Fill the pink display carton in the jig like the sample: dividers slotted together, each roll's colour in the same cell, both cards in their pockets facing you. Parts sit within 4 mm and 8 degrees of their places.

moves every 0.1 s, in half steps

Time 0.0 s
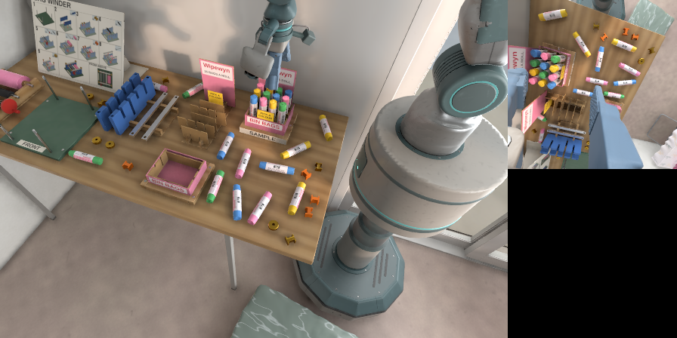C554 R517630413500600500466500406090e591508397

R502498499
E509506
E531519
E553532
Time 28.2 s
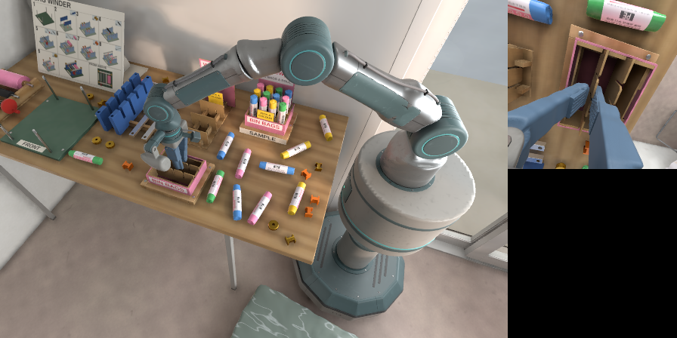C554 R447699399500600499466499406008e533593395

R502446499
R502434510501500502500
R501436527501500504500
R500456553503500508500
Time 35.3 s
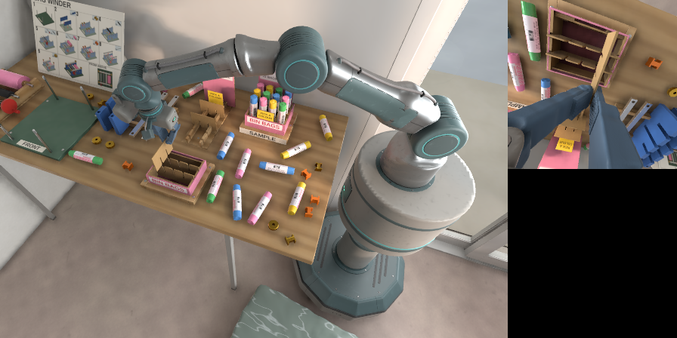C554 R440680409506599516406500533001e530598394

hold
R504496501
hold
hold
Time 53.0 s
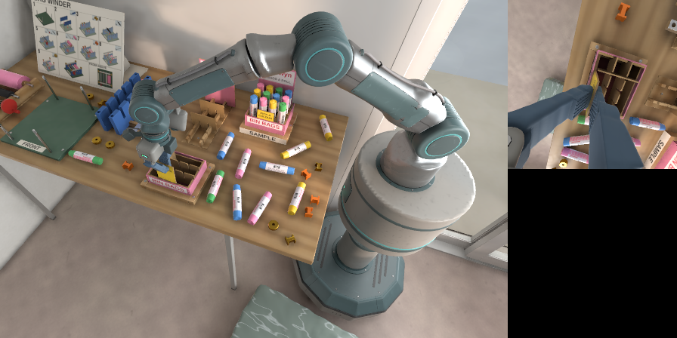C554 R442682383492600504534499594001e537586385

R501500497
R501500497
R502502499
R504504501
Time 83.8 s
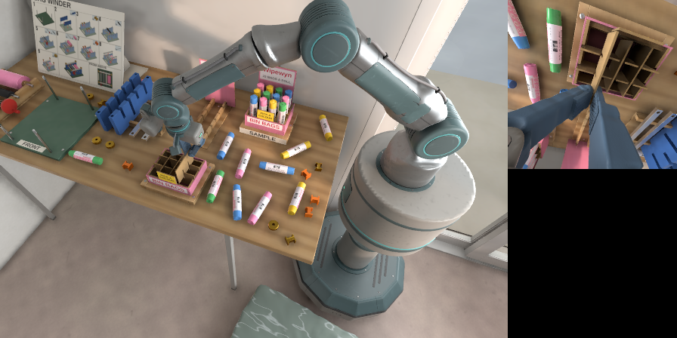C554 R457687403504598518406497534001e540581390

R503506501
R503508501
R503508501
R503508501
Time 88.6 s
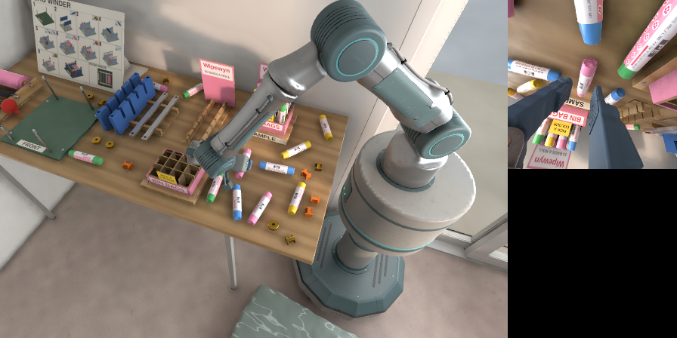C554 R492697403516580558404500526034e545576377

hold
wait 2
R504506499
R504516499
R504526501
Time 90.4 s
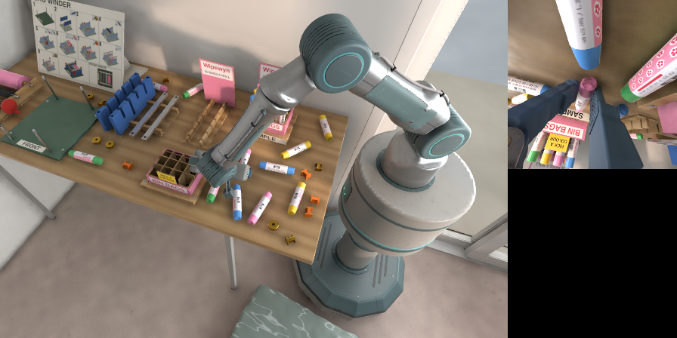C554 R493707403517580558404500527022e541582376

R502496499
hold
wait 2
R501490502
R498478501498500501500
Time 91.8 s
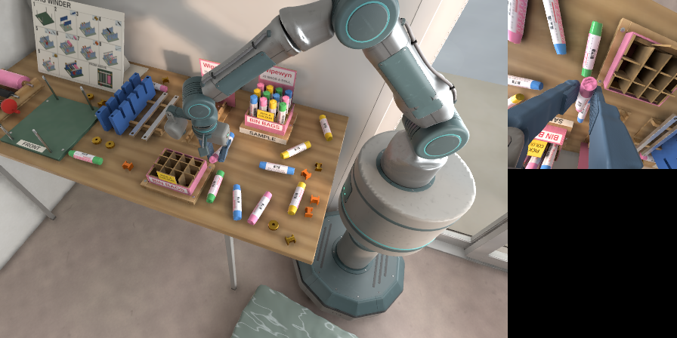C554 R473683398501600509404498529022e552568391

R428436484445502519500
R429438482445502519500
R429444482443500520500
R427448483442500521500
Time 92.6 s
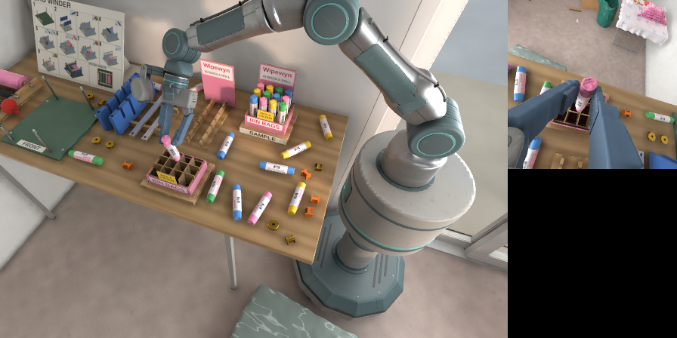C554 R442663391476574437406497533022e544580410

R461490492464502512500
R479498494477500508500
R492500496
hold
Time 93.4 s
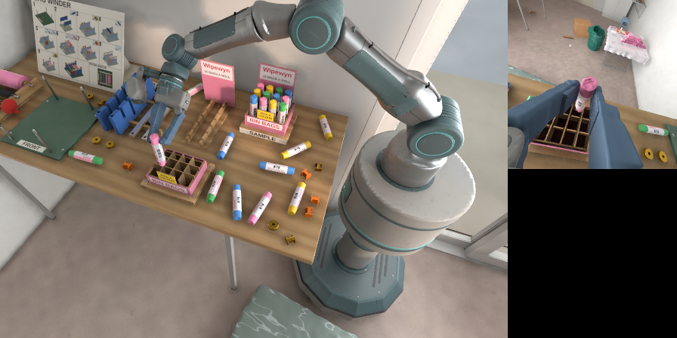C554 R436662390471559425406497534022e539587414

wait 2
R504496501
hold
R503502501
R504510499
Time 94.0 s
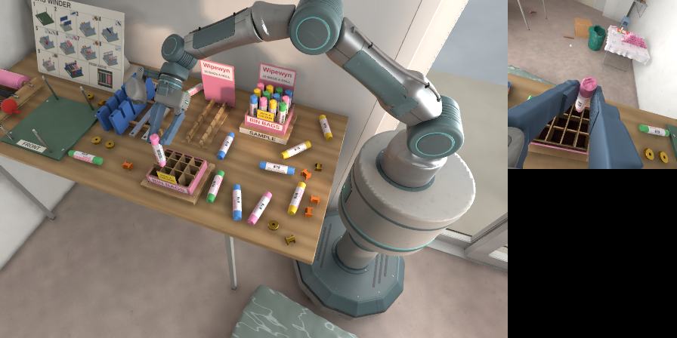C554 R436662390471559425406497534022e539588414

R504520499
R504530499498500501500
R503532501
R503528501
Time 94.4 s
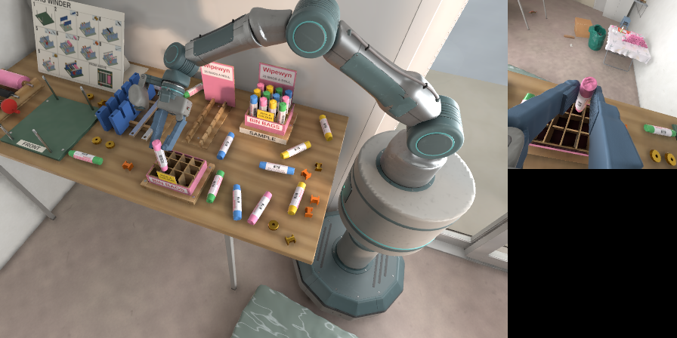C554 R436669390471559424406498534022e538590415

R503522501498500501500
R503522501
R503528503496500501500
R503536503
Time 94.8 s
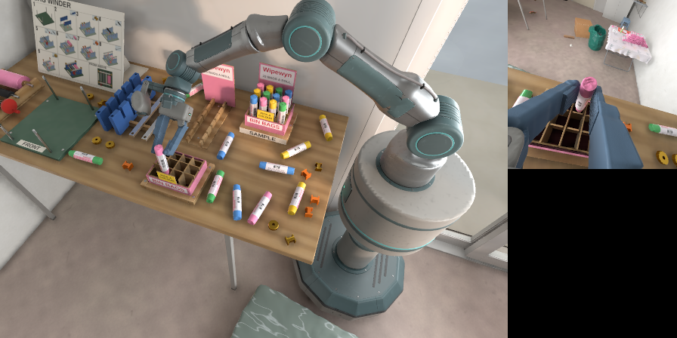C554 R436674390471557423406498534022e536594416

R503540501
R501538497
R501534497502500499500
R501528497506500498500
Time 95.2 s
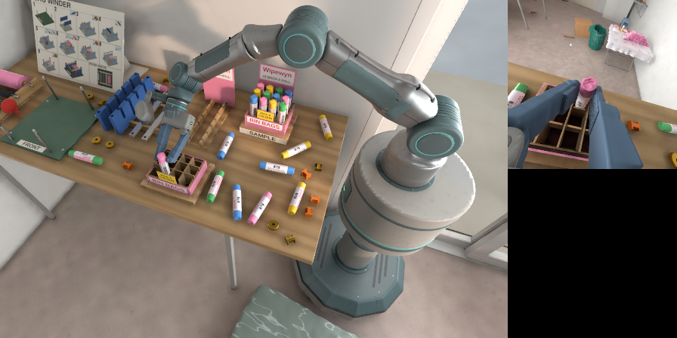C554 R436683390471557423406498534022e534598416

R501522497506500498500
R503514495504500499500
R503506497
hold
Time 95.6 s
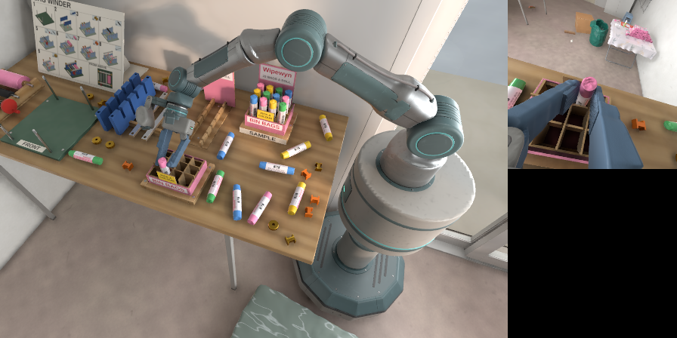C554 R436687390472559425406498534022e533600416

hold
R503498501500500500509
hold
hold
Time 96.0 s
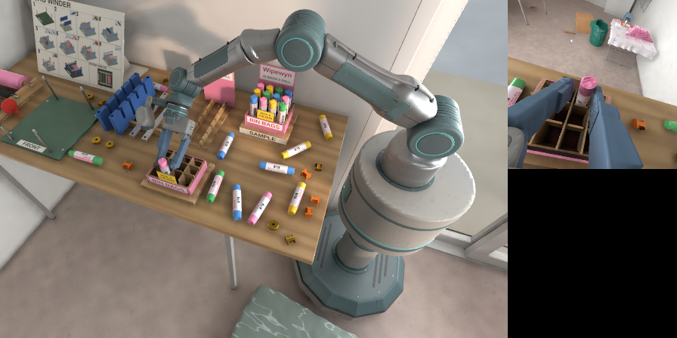C554 R436687390472560425406498534031e533600416

R502496499
hold
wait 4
R501496497
hold
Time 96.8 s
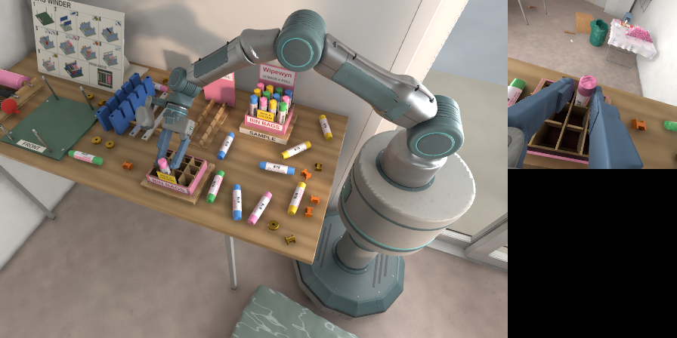C554 R436687389472560425406498534031e533600416

R502498499
hold
R503496501500500500503
R503494503
R503488508
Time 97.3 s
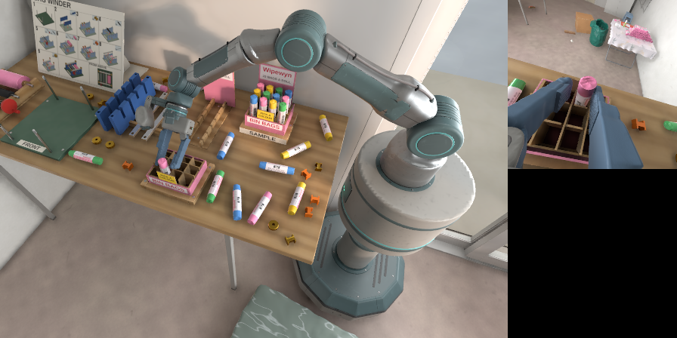C554 R436687390472560425406498534034e533600416

R506476519
R512464528502500499500
R529460535509504495500
R548468534515506489500
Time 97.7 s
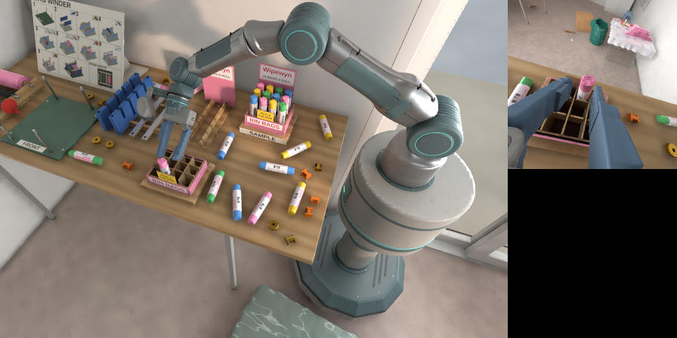C554 R438681395472562427406499535034e536595417

R571484532526510478500
R589506529535514469500
R603518528542514466500
R608524530544514464500
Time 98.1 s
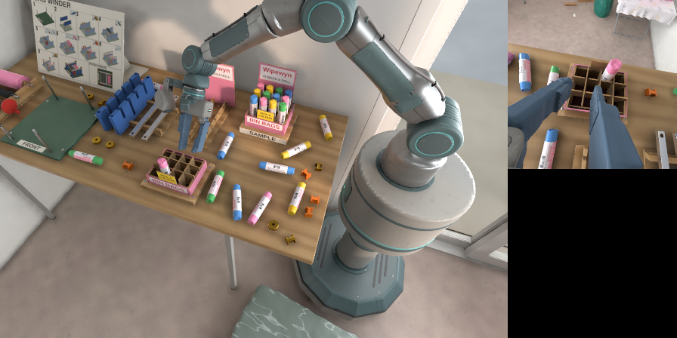C554 R456681402480581445411508544034e546578413

R610524532544516464500
R609524531545516463500
R611524531545516463500
R610522532545516463500
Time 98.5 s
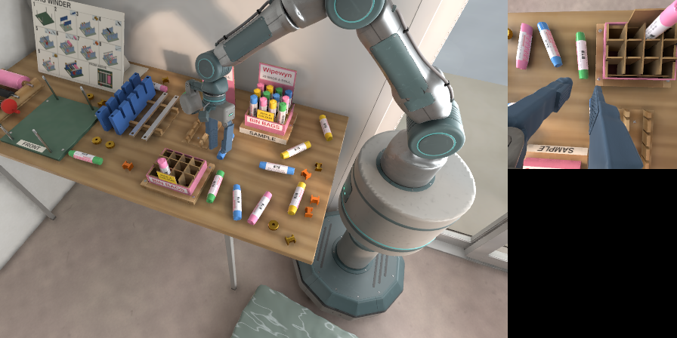C554 R478687408498597474420514558034e554568407

R611520533543516461500
R611520533543516461500
R611520533545516460500
R612518532547516462500
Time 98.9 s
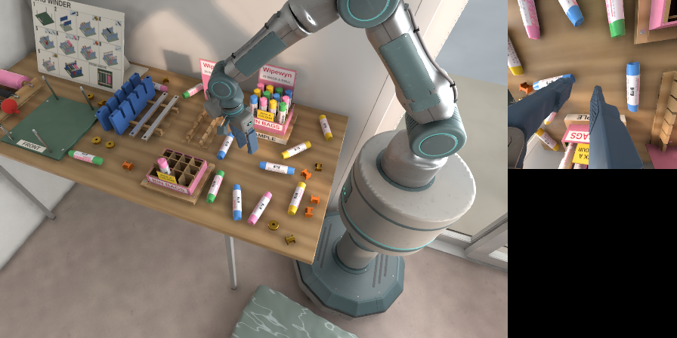C554 R501691415523597503432514572034e556565401

R612516530544516462500
R611516530544516462500
R607516530543516463500
R598512525539514467500
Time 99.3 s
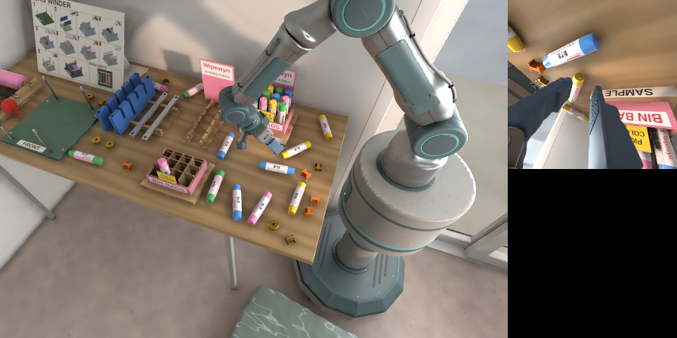C554 R524695421548583527444506582034e553568397

R576508519529512474500
R551506513520508482500
R526502507511504490500
R511500502
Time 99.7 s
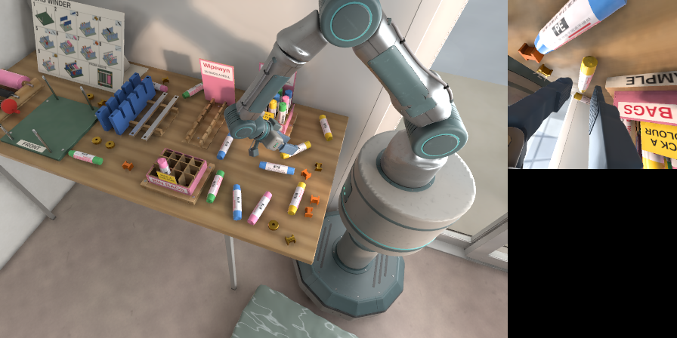C554 R535697424560571536449500586034e549572396

R504498500501500498500
hold
hold
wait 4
R502500501
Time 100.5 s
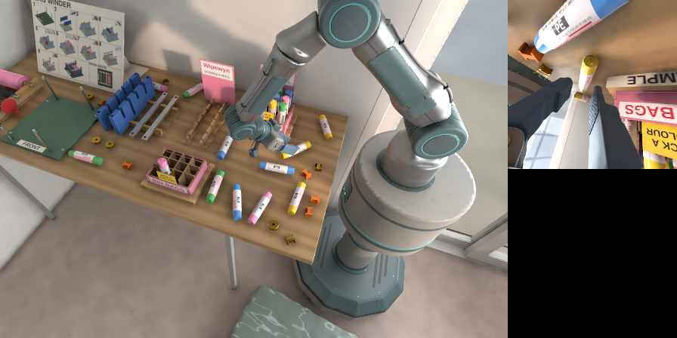C554 R535697424561571536449500586034e548572396

hold
hold
hold
R503506499
R504516498
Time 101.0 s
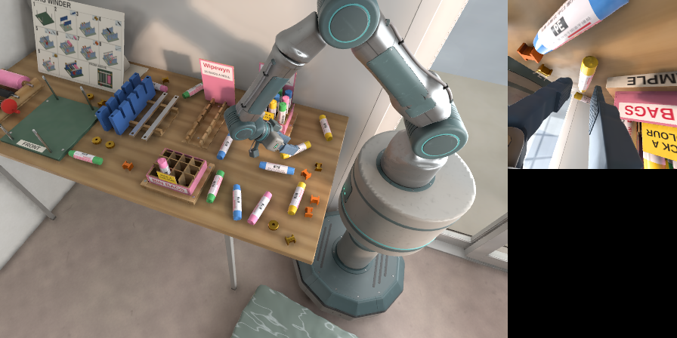C554 R535698424561571536449500586034e548573396

R505526499
R505530499
R504530498
R503524499
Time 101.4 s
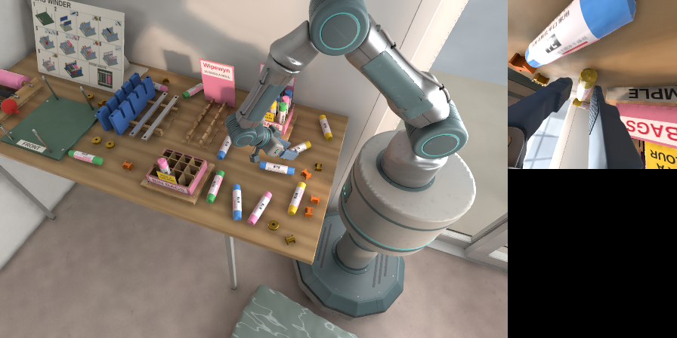C554 R536704424561570536449500586034e544577396

R503516499
R503508499
hold
R503500499
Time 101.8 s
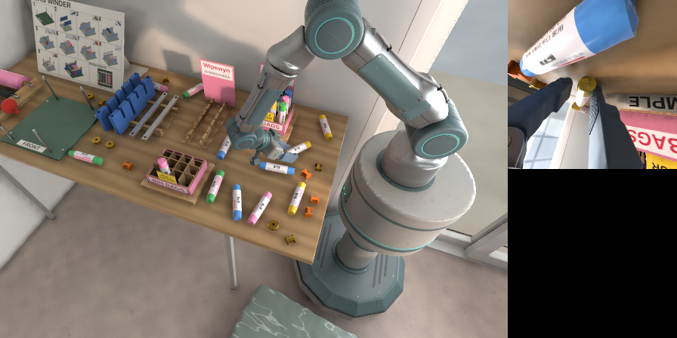C554 R536707424561571536449500586034e543578396

R503498499500500500485
hold
hold
hold
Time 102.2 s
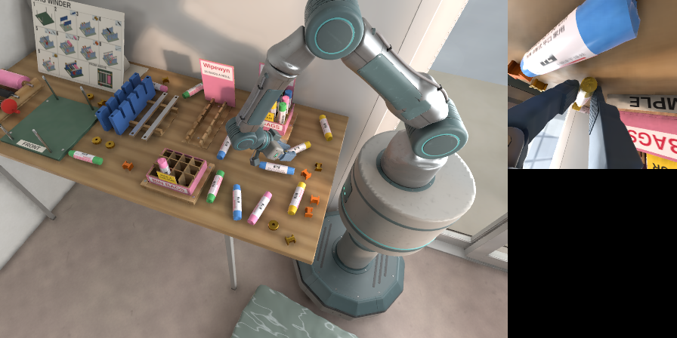C554 R536707424561570536449500586022e543578396

hold
hold
R502490501
R498482499499502502500
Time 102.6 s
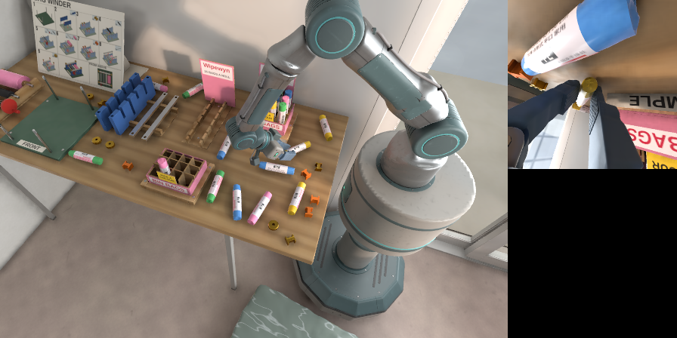C554 R536706424561570536450500586021e543578396

R491470495491506507500
R480462491485510514500
R464458482474514524500
R450458474466518532500
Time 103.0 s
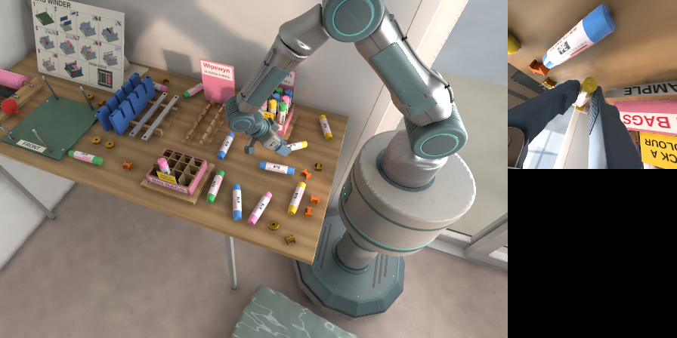C554 R530698420553582521456506590021e550570399

R440458472462518536500
R435456473461518540500
R431454469462516543500
R426452468464514547500
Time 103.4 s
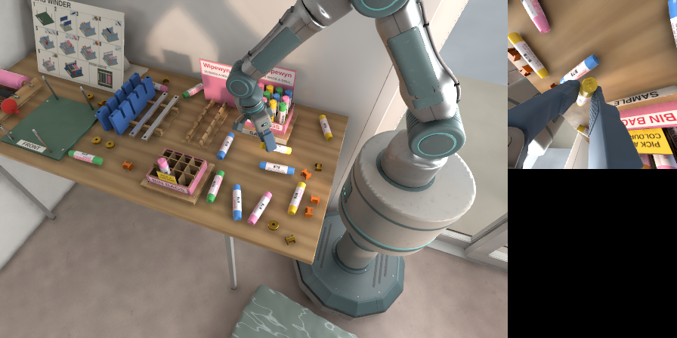C554 R516689414528596491463519591021e562561404

R423454466466512548500
R417456465467512549500
R409460464472512551500
R404462464477510553500
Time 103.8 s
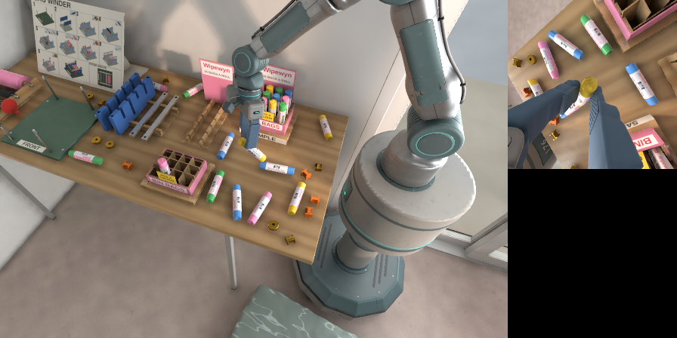C554 R498681407492595469462526589021e570556406

R404464464482510553500
R404464464486510550500
R402464465494510549500
R401464467500510546500
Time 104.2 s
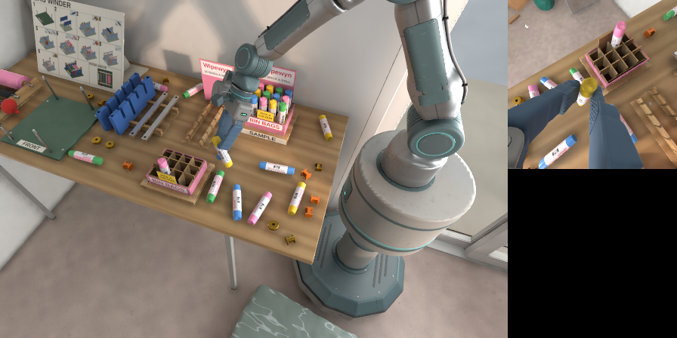C554 R477673400458583465460518590021e572555404

R406468467504512541500
R408476467508512536500
R409484468510512530500
R417492470511510524500
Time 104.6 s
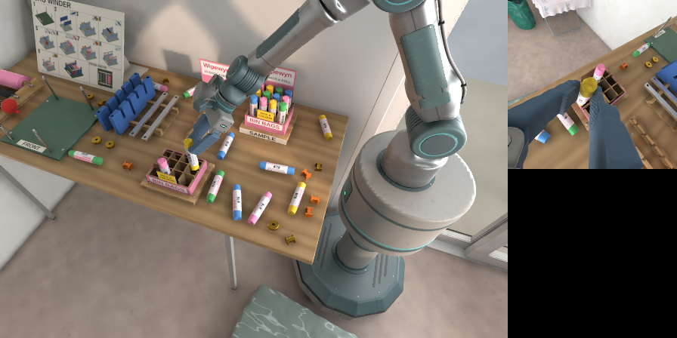C554 R457669393436572473465504594021e568556400

R438496478509508518500
R463498485505506510500
R481498493502504505500
R495498496
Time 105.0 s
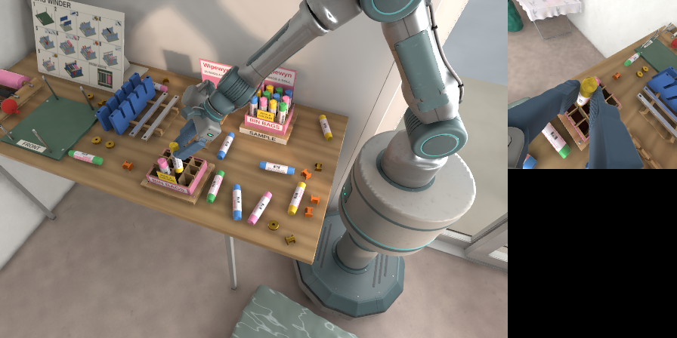C554 R449669391431569479469498595021e563559397

hold
hold
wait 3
R497498497
R491500495
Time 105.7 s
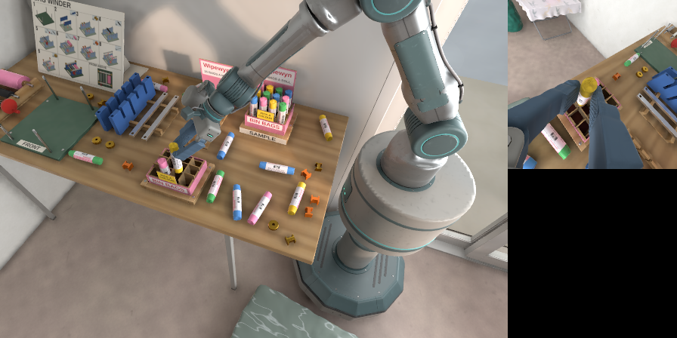C554 R449669390431569479469498595021e563559396

R488506492503500499500
R488510492
R496514494499500502500
R502522501499500504500
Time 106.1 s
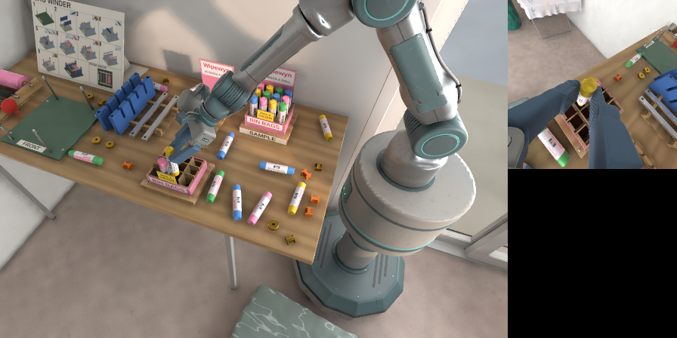C554 R446671389431569479469497595021e560561396

R506532502498500506500
R506538502
R504542501
R500540500
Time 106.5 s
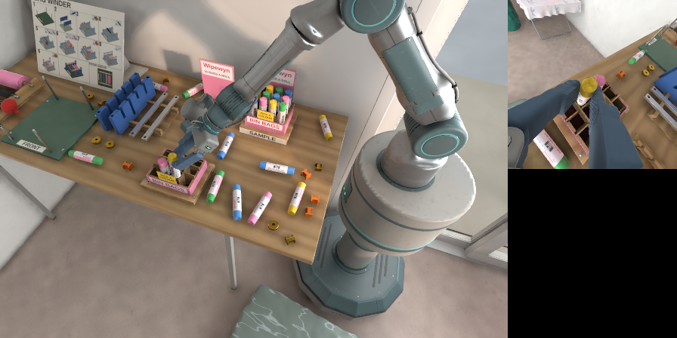C554 R447680389429568479469497595021e556565396

R498538499501500496500
R496530499502500494500
R498520499502500494500
R502510501501500496500
